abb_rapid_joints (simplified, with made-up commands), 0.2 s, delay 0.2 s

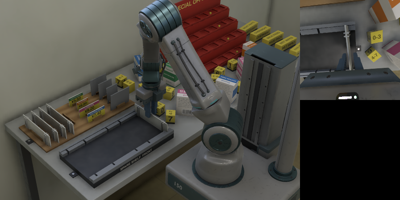R joints 59 29 -48 130 38 35 -44, -2 -370 68, 0 -1 -100, -100 1 0, 20. Torso joints 544. Base. Camera 965 612 1115, -57 -58 -58, -72 70 0
MoveAbsJ [58.9,28.5,-47.6,130.2,37.7,35.2,-44.0], v10, fine, tool0;
g_MoveTo 20.1;
Set_torso [544.5];
Set_base [0.0,0.0,0.0];

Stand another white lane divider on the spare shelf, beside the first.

MoveAbsJ [50.0,26.6,-52.9,123.1,30.9,44.0,-32.1], v200, fine, tool0;
